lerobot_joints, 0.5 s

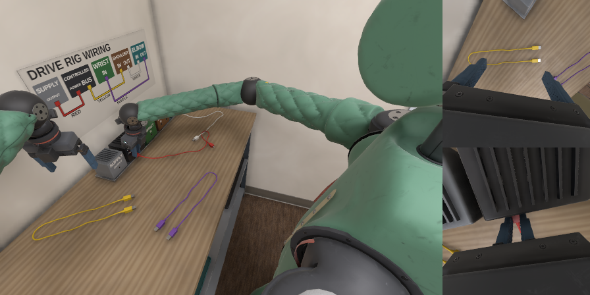R joints 82 19 -89 82 75 -78 39, 897 64 871, 18 8 -98, 42 -91 0, 15. L joints 86 58 -75 110 90 -91 9, 758 301 1052, 13 -12 -98, -68 -74 0, 110. Torso joints 631. Base. Camera 137 334 1485, 52 -57 -64, -74 -67 0
{"right_j1.pos": 82.0, "right_j2.pos": 19.1, "right_j3.pos": -88.6, "right_j4.pos": 82.0, "right_j5.pos": 75.0, "right_j6.pos": -78.3, "right_j7.pos": 39.1, "right_grip.pos": 14, "left_j1.pos": 85.7, "left_j2.pos": 58.2, "left_j3.pos": -75.0, "left_j4.pos": 110.0, "left_j5.pos": 89.7, "left_j6.pos": -91.2, "left_j7.pos": 8.8, "left_grip.pos": 100, "t1.pos": 630.6, "forward.pos": 0.0, "left.pos": 0.0, "turn_left.pos": 0.0}

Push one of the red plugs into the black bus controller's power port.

{"right_j1.pos": 82.0, "right_j2.pos": 19.2, "right_j3.pos": -88.6, "right_j4.pos": 82.2, "right_j5.pos": 75.0, "right_j6.pos": -78.4, "right_j7.pos": 39.2, "right_grip.pos": 33, "left_j1.pos": 85.7, "left_j2.pos": 58.2, "left_j3.pos": -75.0, "left_j4.pos": 110.0, "left_j5.pos": 89.7, "left_j6.pos": -91.3, "left_j7.pos": 8.8, "left_grip.pos": 100, "t1.pos": 630.6, "forward.pos": -0.2, "left.pos": -0.1, "turn_left.pos": 0.0}
